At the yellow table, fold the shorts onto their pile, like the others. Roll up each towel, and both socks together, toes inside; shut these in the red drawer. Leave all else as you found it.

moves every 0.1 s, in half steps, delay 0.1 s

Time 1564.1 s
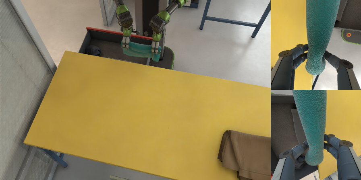C562 R471856523491591460479459411015t500484644i512517646m488516646e448785609 L519856512491591460520541589017t500517644i512482646m488483646e577784584

B494448500
B494453500
B495459501
B496465501
B497472500
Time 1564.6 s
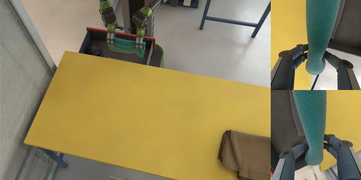C562 R446856532491591460480459411015t500484644i512517646m488516646e422785618 L494856521492591460520541589017t500517644i512482646m488483646e551784593

B497479500
B498486500
B499493500
hold
hold
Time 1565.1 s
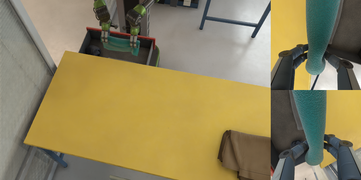C562 R438856535491591460480459411015t500484644i512517646m488516646e412785621 L487856524492591460520541589017t500517644i512482646m488483646e541784597

hold
hold
R498502501 L498502501
R498514504e500514500 L497514502e500514500
R499530503e500532500 L499530503e500532500
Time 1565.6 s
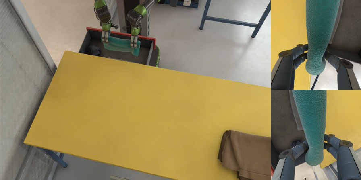C562 R439857534491591460480459411015t500484644i512517646m488516646e412785621 L487857524491591460519541589017t500517644i512482646m488483646e541785597

R501550502e500548500 L501550502e500548500
R500562500e502554499 L503562501e500554500
R500564500e502554499 L503564501e499554498
R501556502e500554500 L500556500e500554500
R501552502e500554500 L498552501e500554500
